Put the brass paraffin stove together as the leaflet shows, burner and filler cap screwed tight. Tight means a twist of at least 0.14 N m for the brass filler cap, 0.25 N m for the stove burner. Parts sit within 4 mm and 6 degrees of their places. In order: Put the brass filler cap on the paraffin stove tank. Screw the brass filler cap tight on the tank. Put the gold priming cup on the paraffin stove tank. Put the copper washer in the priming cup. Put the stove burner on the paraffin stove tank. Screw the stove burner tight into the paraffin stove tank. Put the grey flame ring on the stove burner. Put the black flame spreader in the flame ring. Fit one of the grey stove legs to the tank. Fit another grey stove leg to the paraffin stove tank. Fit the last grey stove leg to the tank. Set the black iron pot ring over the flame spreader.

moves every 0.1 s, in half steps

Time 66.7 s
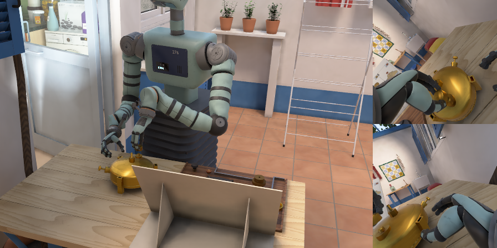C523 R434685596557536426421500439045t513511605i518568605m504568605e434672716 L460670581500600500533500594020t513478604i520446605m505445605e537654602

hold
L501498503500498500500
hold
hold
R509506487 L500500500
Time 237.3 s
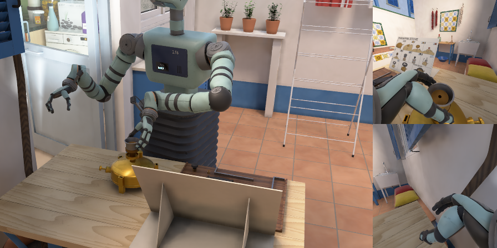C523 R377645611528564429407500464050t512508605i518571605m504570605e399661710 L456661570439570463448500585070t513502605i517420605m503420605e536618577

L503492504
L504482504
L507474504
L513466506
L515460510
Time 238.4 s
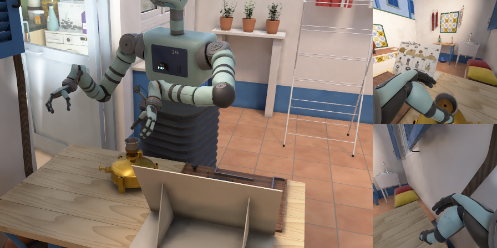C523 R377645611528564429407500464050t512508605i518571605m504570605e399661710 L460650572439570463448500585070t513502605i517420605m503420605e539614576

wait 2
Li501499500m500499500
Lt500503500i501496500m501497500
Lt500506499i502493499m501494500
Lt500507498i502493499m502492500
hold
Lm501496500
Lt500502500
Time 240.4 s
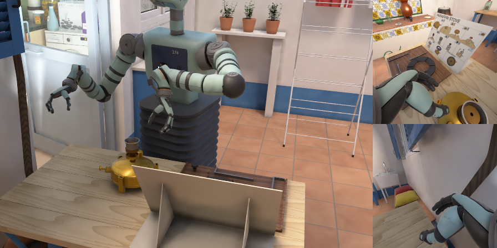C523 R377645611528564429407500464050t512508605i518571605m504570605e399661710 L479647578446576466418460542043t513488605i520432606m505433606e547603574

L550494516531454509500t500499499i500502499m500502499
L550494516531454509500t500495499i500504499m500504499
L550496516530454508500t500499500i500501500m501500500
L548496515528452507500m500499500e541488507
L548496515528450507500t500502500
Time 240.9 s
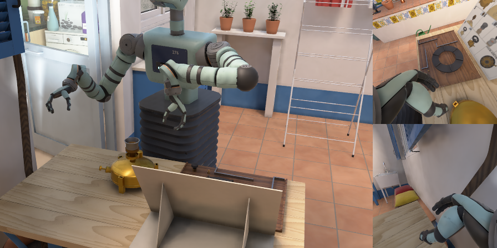C523 R377645611528564429407500464050t512508605i518571605m504570605e399661710 L492647581455582465415449491039t513486605i520435605m506435605e558596575

L548498515527450504500
L546500516527450504500
L538508512525450504500
L533518510524450501500
L527528509524450501500
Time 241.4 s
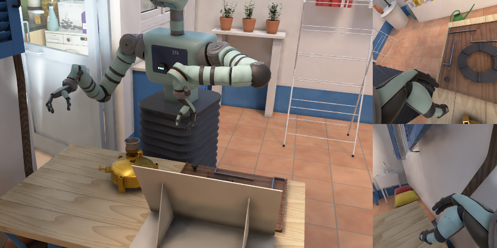C523 R377645611528564429407500464050t512508605i518571605m504570605e399661710 L503650585469589467433454442040t513487604i520435605m505434605e569594579

L521536508524450501500
L517540506522450500500
L518542504521450499500
L519542507522450500500
L519540507523450498500
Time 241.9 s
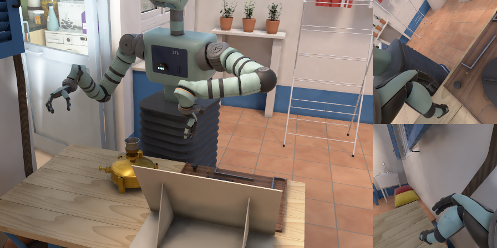C523 R377645611528564429407500464050t512508605i518571605m504570605e399661710 L509662586483596476470472409040t513487604i520435605m505434605e576600582

L518540504522450495500
L518542504521450495500
L518540504521450495500
L518540504522450495500
L516538504520454496500
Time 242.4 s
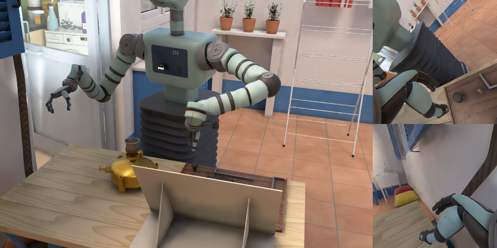C523 R377645611528564429407500464050t512508605i518571605m504570605e399661710 L514675587497600492516493401040t513487604i520435605m505434605e581605585

L515534505517458497500
L512524504513470497500
L507514504508480497500
L503506504
hold
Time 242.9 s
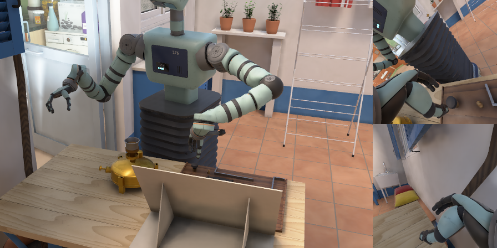C523 R377645611528564429407500464050t512508605i518571605m504570605e399661710 L516680588500600500536500407040t513487604i520435605m505434605e584608588

L501496503500500500500
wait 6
L499498502
hold
L499498502
hold
L499496502
hold
L501500503
L499510502
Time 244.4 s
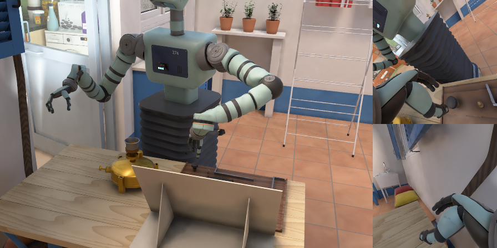C523 R377645611528564429407500464050t512508605i518571605m504570605e399661710 L516680588500600501536500407040t513487604i520435605m505434605e584608588

L499522502
L502532501
L502538501
L499534502
L499524502
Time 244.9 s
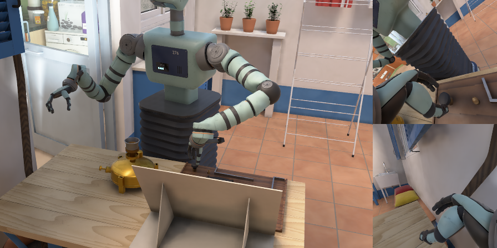C523 R377645610528564429407500464050t512508605i518571605m504570605e399661710 L516689588500600501536501407040t513487604i520435605m505434605e582614588

L501514503
L501506503
hold
hold
hold
Lt500495500i500505500m500505500
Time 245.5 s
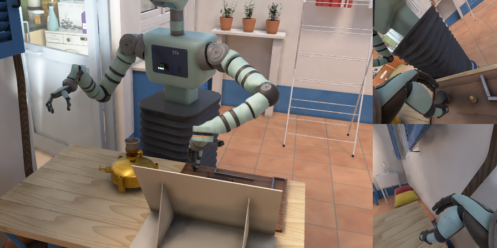C523 R377645611528564429407500464050t512508605i518571605m504570605e399661710 L516692588500600501536501407040t513487604i520435605m505434605e582616588

hold
Lt500495500i500505500
Lt500496500i500506500m500504500
Lt500496500i500505500m500504500
Li500506500m500504500
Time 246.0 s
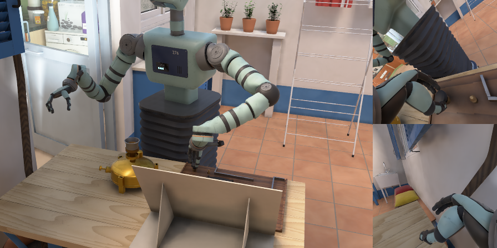C523 R377645611528564429407500464050t512508605i518571605m504570605e399661710 L516691588500600501536500407025t513481604i520443606m505442605e582616588

Lt500496500i500506500m500504500
Lt500501500i500502500m500504500
Li500500499m500504500
Lm500505500
Lt500498500i500502500m500499500
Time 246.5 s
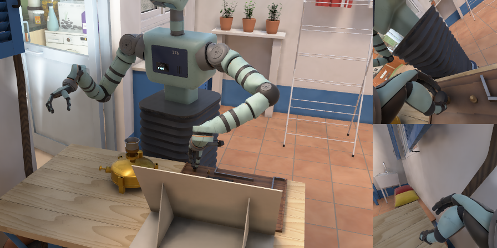C523 R377645611528564429407500464050t512508605i518571605m504570605e399661710 L516691588500600501536500407023t513482605i520445605m505447605e582616588

Lt500493499i500504499m500500499
Lt501492499m500501499
Lt500494499i499503499
Lt501494499
Li499504499m500502499
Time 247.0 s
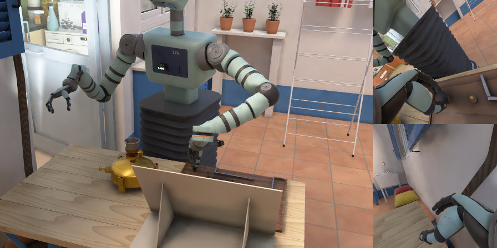C523 R377645611528564429407500464050t512508605i518571605m504570605e399661710 L516691588500600501536500407021t512480604i520446605m505446605e582616588

L499492502
L499488502
L501482503t500494499m500503500
L501472503t500496499i500502500m500502500
L497454501500498500500t500496499i500502500m500502500
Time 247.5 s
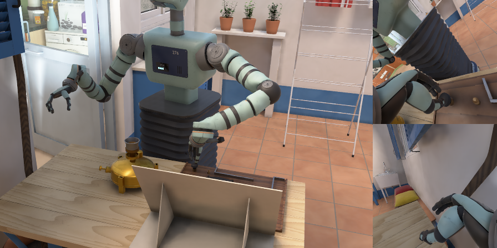C523 R377645610528564429407500464050t512508605i518571605m504570605e399661710 L516687588500600500536500407011t513473603i520450604m505449604e582613588

L492436498498494499500t500501501i501499501m500500501
L494452499t500499501i500502501m500503501
L497482501500498500500
L499496502t500497500i500504500m500505500
Lt500496500i500505500m500505500
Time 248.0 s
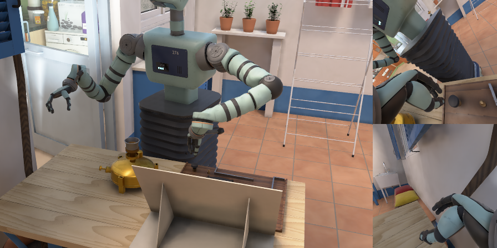C523 R377645611528564429407500464050t512508605i518571605m504570605e399661710 L514679588500600500539499408006t513472604i520453605m505453605e584608587

Li500505500m500505500
Lt500497501i500505500m500505500
Lt500503501i500495500m500494500
Lt499509500i500487500m500487500
Lt500514500i501480501m500483500
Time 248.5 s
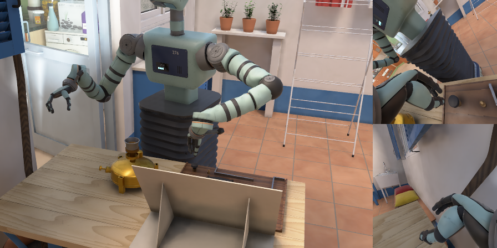C523 R377645611528564429407500464050t512508605i518571605m504570605e399661710 L514679588500600500539500408013t513474605i520449606m505448605e584608587

Lt500515500i500482500m500483500
hold
hold
hold
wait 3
L502498501
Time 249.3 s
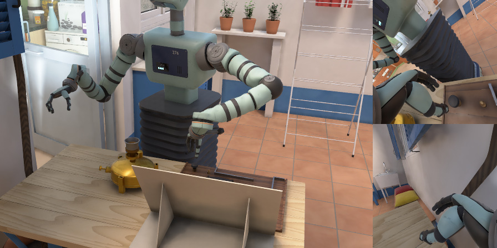C523 R377645611528564429407500464050t512508605i518571605m504570605e399661710 L514679588500600500539500408040t513487605i520434606m505434605e584608587

L504506502
L504518502
L505530503
L505536503
L503536504
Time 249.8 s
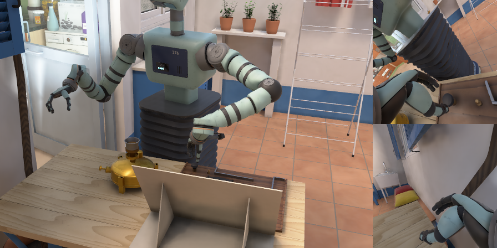C523 R377645611528564429407500464050t512508605i518571605m504570605e399661710 L515686588500600500539500408040t513487605i520434606m505434605e583612588

L504532502500500500500
L501524503
L499516502
L499510502
L501506503
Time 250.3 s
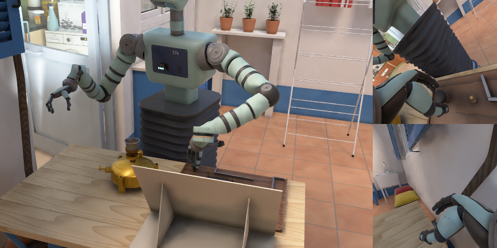C523 R377645611528564429407500464050t512508605i518571605m504570605e399661710 L515692588500600500538500408040t513487605i520434606m505434605e582617588

hold
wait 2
Lt500494500i500504500m500504500
Lt500492500i500506500m500505500
Li500506500m500505500
Lt500494500i500506500m500505500
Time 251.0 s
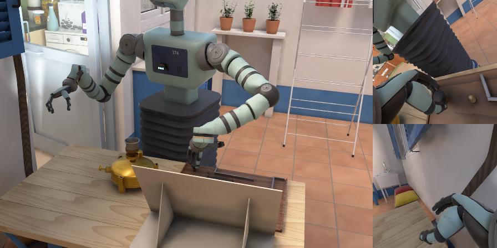C523 R377645611528564429407500464050t512508605i518571605m504570605e399661710 L516693588500600500539500408029t513481605i520439606m505439605e582617589

Lt500494500i500506500m500505500
Lt500500499i500507500m500505500
L499498502i500502500m500505500
Lt500497499i500502499m500501500
Lt500491499i499503499m500501499
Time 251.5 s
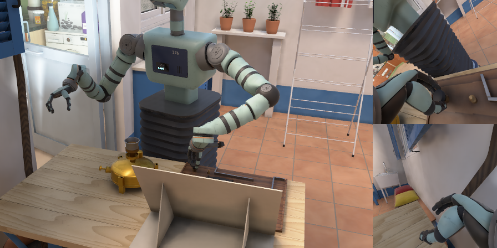C523 R377645611528564429407500464050t512508605i518571605m504570605e399661710 L515693588500600500539500408024t513480604i520444606m505444606e582617589

Lt501487498i499505499m500502499
Lt501490498
L501496503m500503499
L499492502
L499490502i499506498
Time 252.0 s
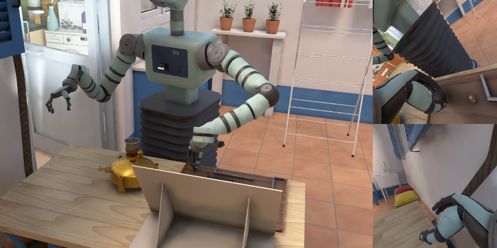C523 R377645610528564429407500464050t512508605i518571605m504570605e399661710 L515693588500600500539500408022t513478605i520444606m505443605e582617588

L501486503
L501474503
L499460502
L494442499498496499500
L486424497498490499500
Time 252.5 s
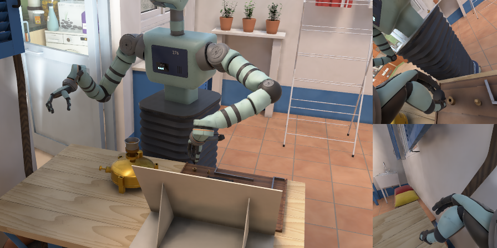C523 R377645610528564429407500464050t512508605i518571605m504570605e399661710 L515684588500600499540499408022t513478605i520444606m505443605e584611588

L478412496496484498500t501491498
L470406494496478496500t501490498
L464404491496474496500
L461404489495472497500
L456410489495472497500
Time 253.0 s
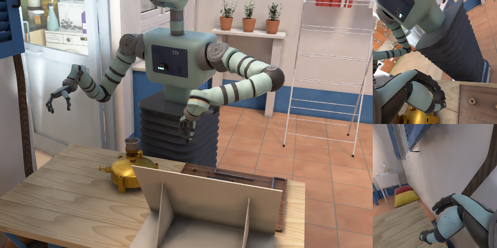C523 R377645611528564429407500464050t512508605i518571605m504570605e399661710 L506659585504600495558493419021t513478605i520444606m505443605e584598586

L451420487496472498500
L439438483499472502500
L428460480499472502500e455492473
L417482474499470502500e442502469
L407496472500470504500
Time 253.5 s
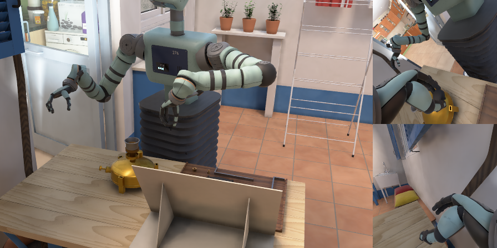C523 R377645611528564429407500464050t512508605i518571605m504570605e399661710 L488645579506600495578492438021t513478605i520444606m505443605e573594580

L402502472501472507500
L405506471501472507500
L409512472501472507500
L414518475503474508500
L432524480504478506500
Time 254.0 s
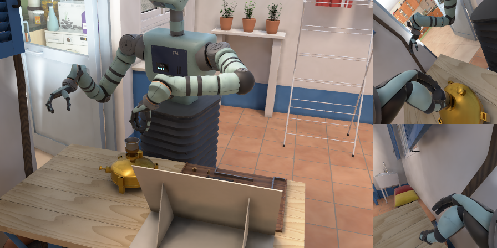C523 R377645611528564429407500464050t512508605i518571605m504570605e399662710 L462648572502600499592497460021t513478605i520444606m505443605e553600574

L452526485500484504500
L473520491498492504500
L492514498
L500508500
L502502501499500502500m500504498
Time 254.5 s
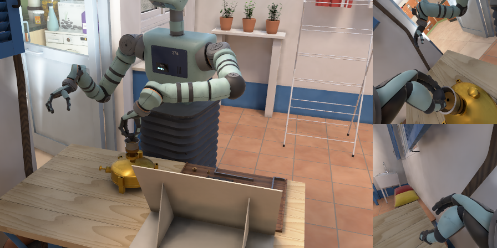C523 R377645611528564429407500464050t512508605i518571605m504570605e399662710 L455653569501600500594499467021t513478605i520444606m505443605e547604574

hold
hold
hold
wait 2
L504498502
hold
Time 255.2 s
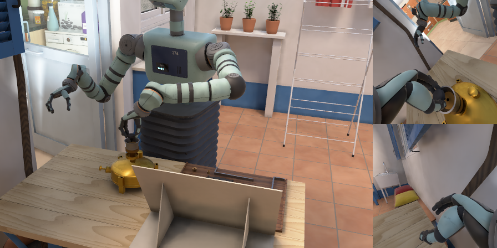C523 R377645611528564429407500464050t512508605i518571605m504570605e398662710 L455653569500600500594500467021t513478605i520444606m505444605e547604574

hold
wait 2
L504500504
L504502504
L505504503
L504504502
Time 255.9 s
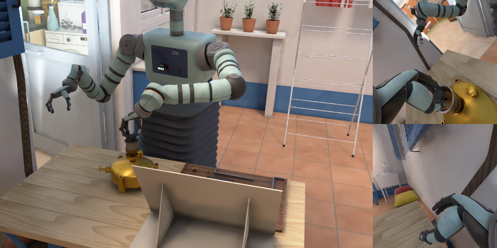C523 R377645611528564429407500464050t512508605i518571605m504570605e398662710 L456654570500600500594500467021t513478605i520444606m505444605e548605574

L501504503
L501506503
L502506501
L502504501
L501504503
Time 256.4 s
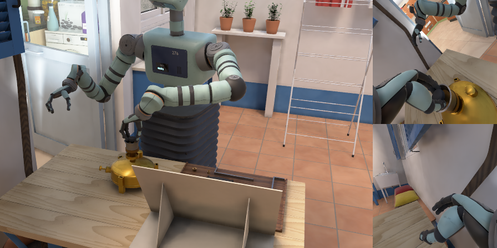C523 R377645611528564429407500464050t512508605i518571605m504570605e398662710 L455656570500600500594500467021t513478605i520444606m505444605e548606574

hold
L504500502
hold
hold
Lt500494498i500504499m500502499
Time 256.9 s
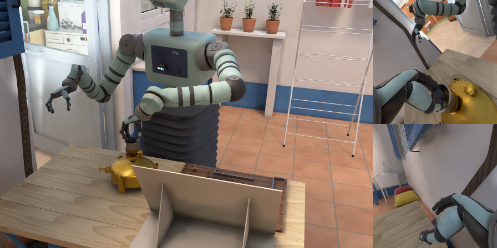C523 R377645611528564429407500464050t512508605i518571605m504570605e398662710 L456657570500600500594500467021t513478605i520444606m505444605e548606574

Lt500497500i500502500m500501500
Lt500501500i499500500m500500501
Li500499500m500499500
Lt500502500i500498500m500498500
Lt500503500i500498500m500497500
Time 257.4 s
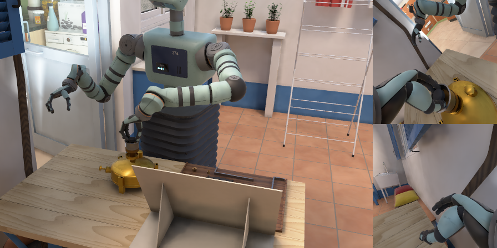C523 R377645611528564429407500464050t512508605i518571605m504570605e398662710 L456657570500600500594500467023t513478605i520443606m505442605e548606574

L501498503i500498500
Lt500504500i500498500
Lt501504500i500497500m500497500
L502496501t501505500
L502494501
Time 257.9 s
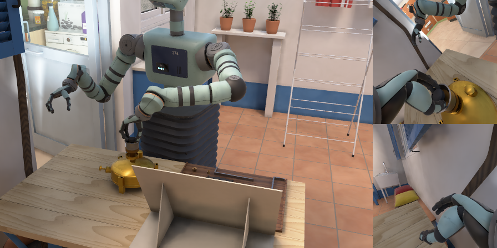C523 R377645611528564429407500464050t512508605i518571605m504570605e398662710 L456657570500600500594500467026t513479604i520441605m505441604e548606574

L501488503t501505501m500497501
L501478503t501505501i500498500m500497501
L502468501t500502500i500499500m500500501
L502462501t499498500i500501500m500502500
L501464503
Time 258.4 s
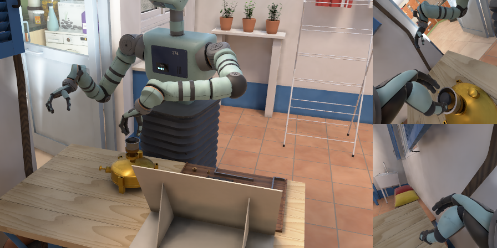C523 R377645611528564429407500464050t512508605i518571605m504570605e398662710 L456650570500600500594500467030t513483605i520440606m505440605e548603574

L501472503
L502480501t500498500
hold
hold
R503498504 L501496503
R506504510500494500500 L501486503
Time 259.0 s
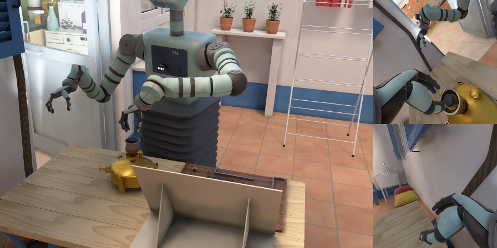C523 R377645611528564429407500464050t512508605i518571605m504570605e399662710 L456647570500600500594500467027t513481605i520440606m505441605e548601574

R510512521500488500500 L501476503
R517524538500480500500 L502466501
R526536551502472501500 L502460501
R529544559502468501500 L501462503
R531548563502466501500 L501470503
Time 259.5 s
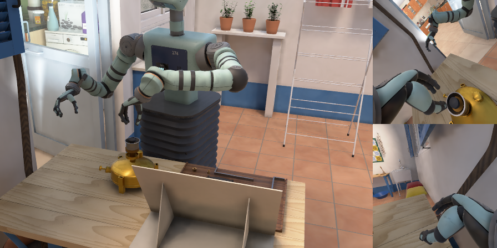C523 R383654621541565437416500445050t512508605i518571605m504570605e400660726 L456639570500600500594500467027t513481605i520440606m505441605e548597573

R533550563502464501500
R532548561500462500500 L502494501
R531546558500464500500
R527542554502468501500e508478546
R521530539502476501500e507484530
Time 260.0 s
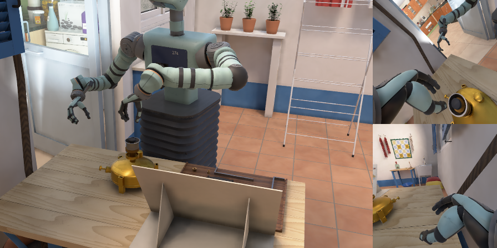C523 R392667638558567454438500421050t512508605i518571605m504570605e403654745 L456637570500600500594500467027t513481605i520440606m505441605e548596573

R514518525500484500500
R509508513
hold
hold
hold
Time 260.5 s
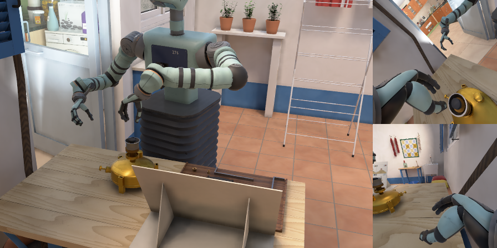C523 R394670641562567458444500417050t512508605i518571605m504570605e403652748 L455637570500600500594500467027t513481605i520440606m505441605e548595574

B500504502
B499514510
B497527520
B495540529
B494551535
